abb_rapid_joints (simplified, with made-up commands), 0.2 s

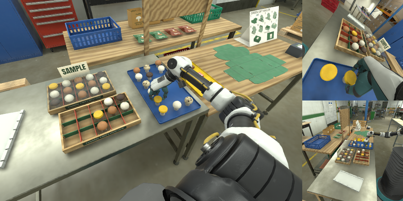R joints 11 59 89 88 -76 -54, 433 -465 900, 0 0 -100, 63 78 0, 29, tips 15 16 124, 15 76 125, 6 44 74, -10 41 66, -22 39 59. Torso joints 369. Base. Head -43 46. Camera 61 -61 1471, 49 -47 -73, -68 -73 1
MoveAbsJ [10.6,59.3,88.6,88.4,-75.6,-54.0], v10, fine, tool0;
g_MoveTo 29.1;
Set_thumb [15.1,15.5,124.1];
Set_index [14.9,75.7,125.4];
Set_middle [6.1,43.7,73.8];
Set_ring [-9.7,40.5,65.6];
Set_little [-21.7,39.1,59.4];
Set_torso [369.1];
Set_base [0.0,0.0,0.0];
Set_head [-43.0,45.9];

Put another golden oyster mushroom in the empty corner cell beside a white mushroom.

MoveAbsJ [10.6,59.3,88.7,88.5,-75.6,-54.0], v10, fine, tool0;
g_MoveTo 22.5;
Set_thumb [15.1,19.3,124.1];
Set_index [15.0,70.0,125.5];
Set_middle [6.1,43.7,73.6];
Set_ring [-9.8,40.8,65.0];
Set_little [-21.6,39.1,59.4];
Set_head [-42.9,45.8];
